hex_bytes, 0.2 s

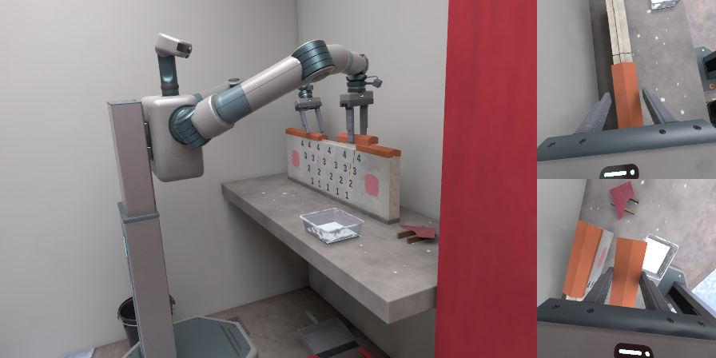R 310 254 1509, 0 100 0, -80 0 -60, 56. L 208 293 2031, 16 91 -38, -92 0 -40, 70. Base. Camera 592, -2 25 97, 100 6 0

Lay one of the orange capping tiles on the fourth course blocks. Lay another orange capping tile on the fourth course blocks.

800800800800800800A4C85F80071E800800800747800800800
